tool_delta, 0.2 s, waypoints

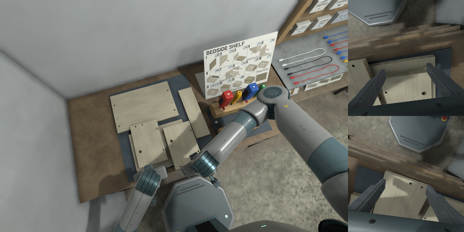R 93 854 72, -5 100 8, -87 0 -49, 99. L -100 882 44, -6 98 19, -96 0 -29, 100. Base. Camera 1810, 0 94 35, 100 0 0

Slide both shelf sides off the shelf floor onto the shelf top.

R533510523504487523500 L500500500 B500500500
